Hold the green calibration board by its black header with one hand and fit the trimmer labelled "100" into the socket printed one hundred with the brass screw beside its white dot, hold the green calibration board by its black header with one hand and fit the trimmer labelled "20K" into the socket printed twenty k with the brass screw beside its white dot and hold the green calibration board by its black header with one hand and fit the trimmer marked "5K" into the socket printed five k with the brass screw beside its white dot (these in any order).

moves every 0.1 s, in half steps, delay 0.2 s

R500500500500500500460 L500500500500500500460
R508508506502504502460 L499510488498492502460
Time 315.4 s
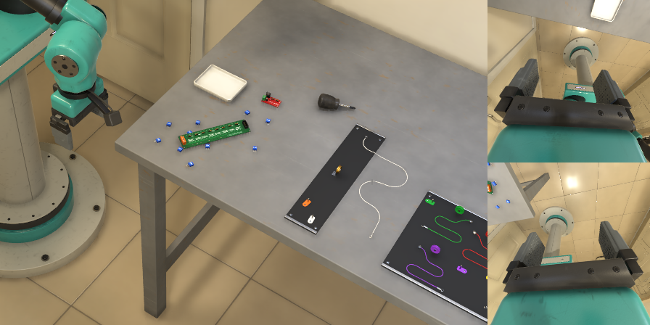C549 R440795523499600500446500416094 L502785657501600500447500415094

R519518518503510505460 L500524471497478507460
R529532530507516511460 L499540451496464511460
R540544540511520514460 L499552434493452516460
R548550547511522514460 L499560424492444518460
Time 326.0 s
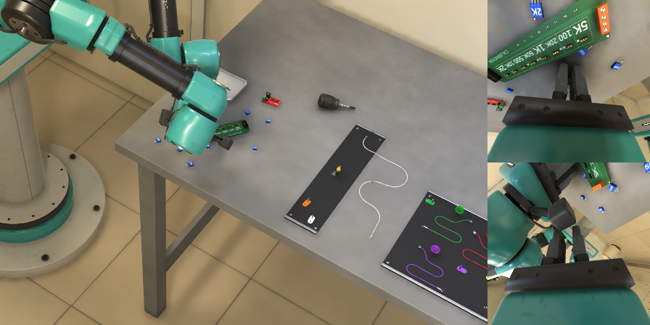C549 R484825564482560578477575437015 L496852588500600500403500523008

L491448506502528491500
R504498499 L486462509503554485500
R519486496505494495500 L486470511506574480500
R537474490509488488500 L488478509505580476500
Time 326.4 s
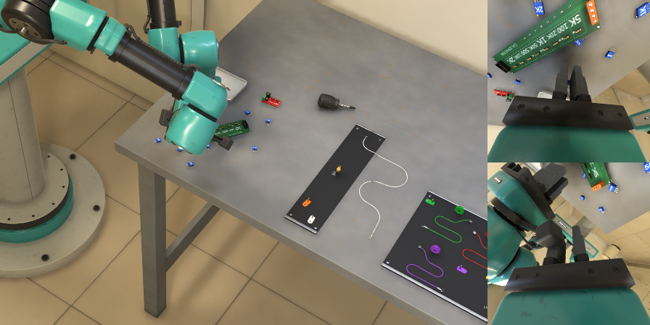C549 R485825564482560578477575437015 L495842589506600501410505542008

R545470490513484485500 L487486507504568481500
R550468493514482482500 L487488507504560483500
R550468495516480482500 L489488507503554485500
R537482526519476477500 L488484509502560483500
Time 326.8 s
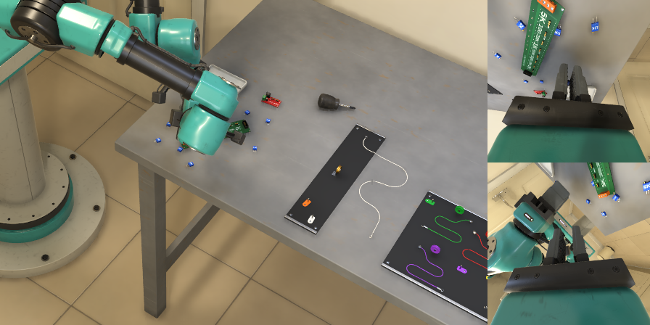C549 R493820562480556580490581442015 L492838590520598498441513580008

R519506567524472472500 L486482509503574479500
R505518593526470471500 L482480510505582476500
R498526597524472472500 L479480509505586476500
R491526586517478478500 L481482506506576480500
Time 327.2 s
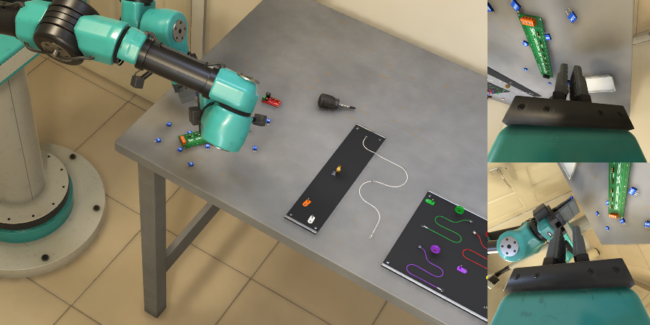C549 R499818571474547584516588455015 L489835592531594488489516598008

R487524569511486485500 L485484507504564483500
R486518546 L489490505501548487500
R485516532502498498500 L493492504500534492500
R489510517 L496496501501520496500
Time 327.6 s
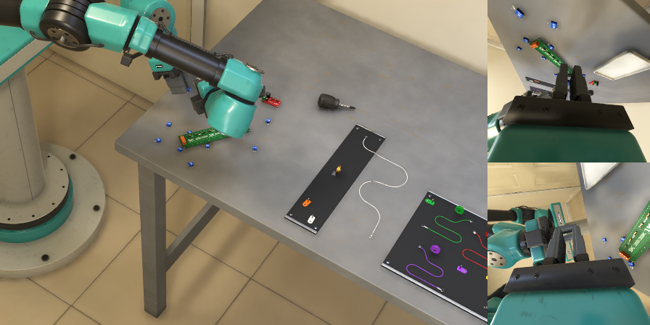C549 R496824589468541585534589469015 L485831594535590473546509588008

R495504507
L500500500
hold
hold
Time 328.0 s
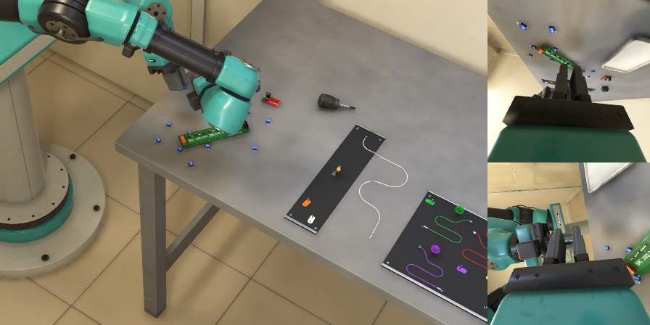C549 R495825592468542585535589470015 L484830594534589470554507584008

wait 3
R494508501500500502500
R486516503
R485516506
R489510505
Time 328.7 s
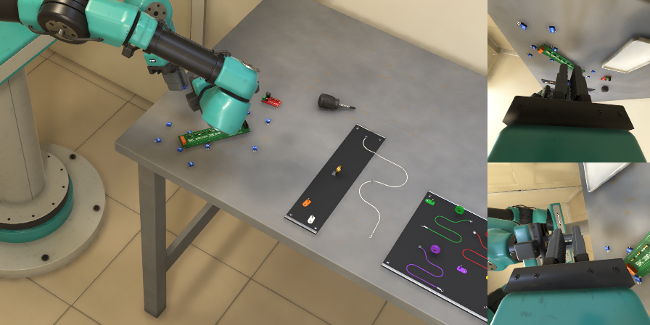C549 R493827592468541585534589470015 L484830594534589470554507584008

R493506504
R495502503
hold
hold
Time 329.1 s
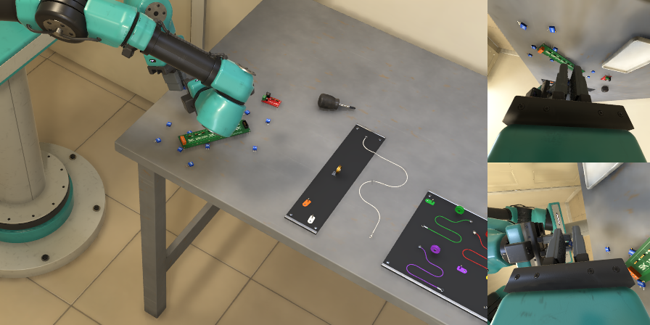C549 R492828593468541585534589470015 L484830594534589470554507584008

R500500500500500500485
hold
hold
R500500500
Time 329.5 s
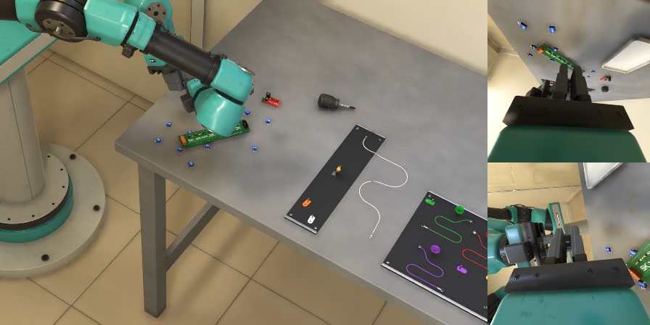C549 R492828593468541585534589470005 L484830594534589470554507584008

hold
hold
L500500500500500500511
hold
hold
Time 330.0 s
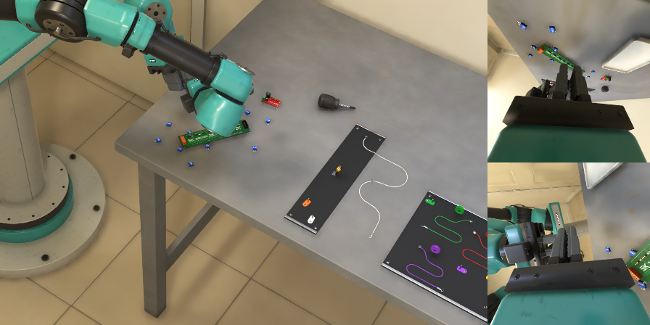C549 R492828593468541585534589470004 L484830594534589470554507584013

hold
R503496497 L499502504
R509492494 L499504513
R512492483497502497500 L509504521501486496500
R514496470489508488500 L529504526506464490500
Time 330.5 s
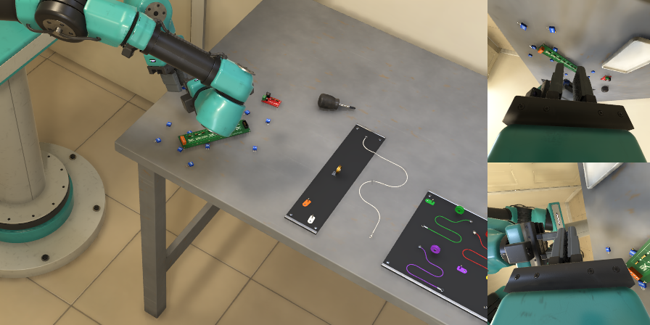C549 R492828593468541585534589470004 L484831595534589470554507584019

R511500458481514482500 L549506534510446490500
R510504455476516477500 L565508541515438494500
R508508455474516475500 L567510540517438504515
R508508453474516475500 L561512535515442513500
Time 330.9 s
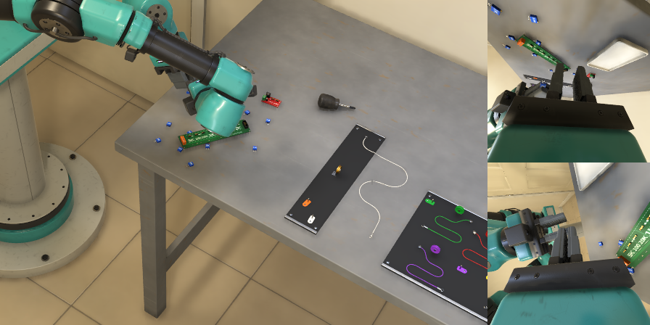C549 R495827585481554582541580457004 L494832602546588490522499598019

R508508455474516477500 L554512521513448522500
R509506457474516477500 L545514498511454528500
R508506461477516479500 L534516478505462532500
R507510468476516477500 L532518462499466539500
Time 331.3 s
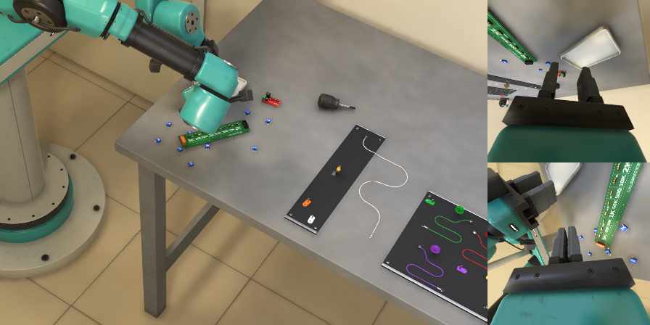C549 R497829575501571571547562437004 L506835607530594515483490598034

R509514477474516475500 L532520452494470545500
R511520493472518476500 L529520448486476546500
R512526509474518475500 L528518451480480548500
R513528522473518473500 L528516451474486547500
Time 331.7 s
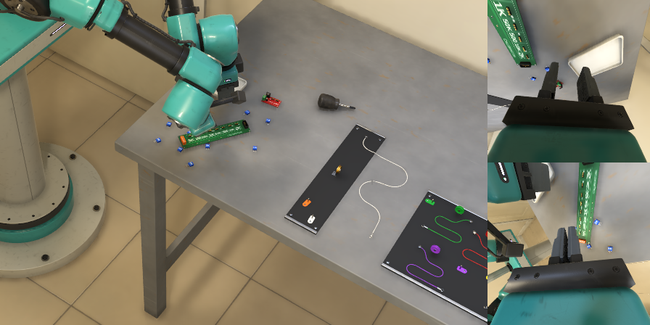C549 R498832570520580557548543424004 L512838599500599515467486593034

R512530526473518473500 L526514453471490544500
R510524526476516477500 L524510460471494535500
R509522523480514482500 L519508467472496529500
R507514515485510487500 L515506476478498521500
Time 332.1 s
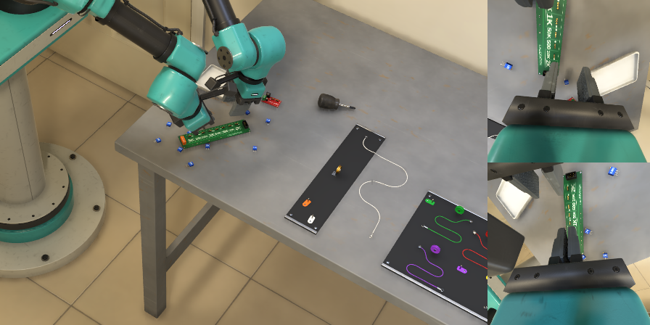C549 R501838574542583537543518412004 L518841588467594495462492592034

R505510511492506492500 L511504483485500514500
R501506506495504495500 L504502491492500508500
hold
hold
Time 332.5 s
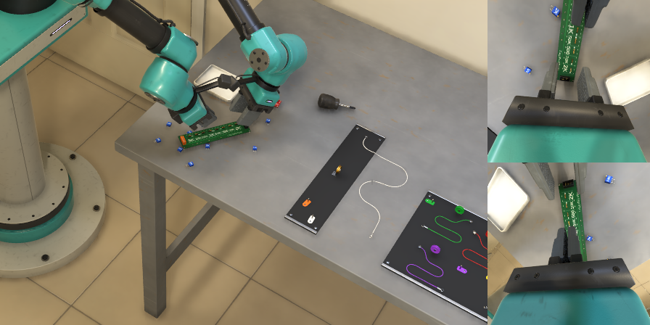C549 R502841578552582526538505408004 L521842583454587481462500592034

hold
hold
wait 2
R500506500 L502508502504500501500
R500512500498500500500 L502516502509498504500
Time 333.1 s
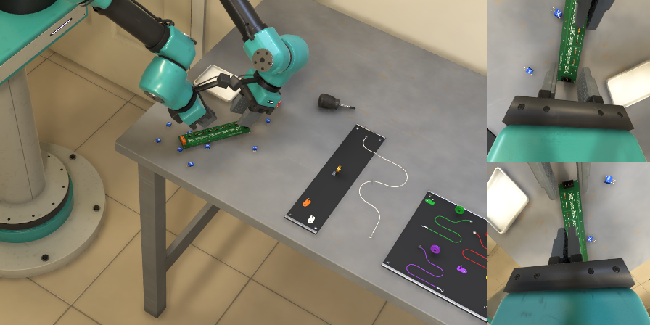C549 R502841578552582525538505408004 L521842583454587481462500592034

R500514500 L500522502
R500512502 L500518500
R500510500 L500514500
R500506500 L500508500
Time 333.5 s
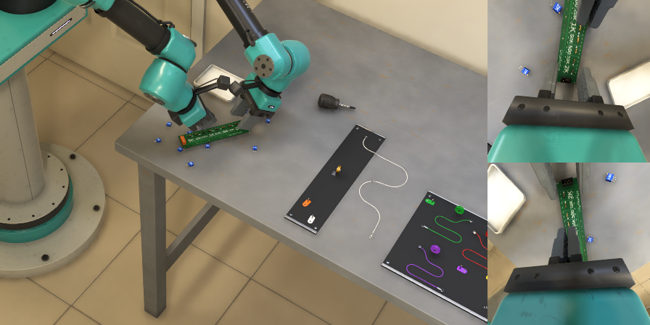C549 R502843578552582525538504408004 L521846584452586484461495592034

R500502500 L500504500
hold
L500500500502500500477
L500500500
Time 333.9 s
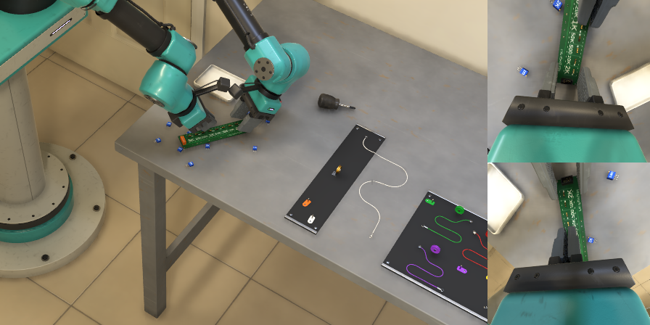C549 R502844578552582525538504408004 L521847584452586484461495592034

hold
hold
hold
hold
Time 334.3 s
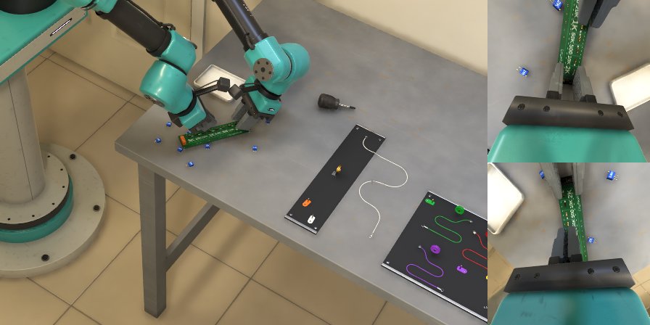C549 R502844578552582525538504408004 L521847584452587485461495592019

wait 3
R500502500
R500504502500498498500
R500506502
R500504500500500500500
R500504500
R500506500
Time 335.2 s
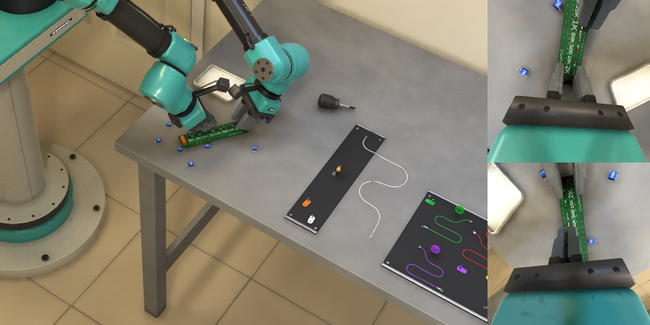C549 R502845578552582525539503408004 L521847584452587485461495592019

R500508500
R500510500
R500510500
R500512500
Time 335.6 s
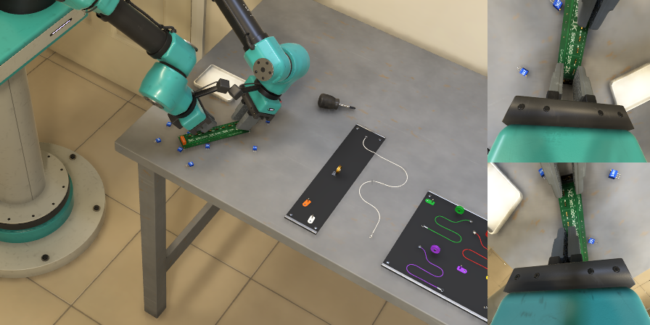C549 R502846578552582525539503408004 L521847584453587484461495592019

R500512500
R500514500
R500512500
R500500500
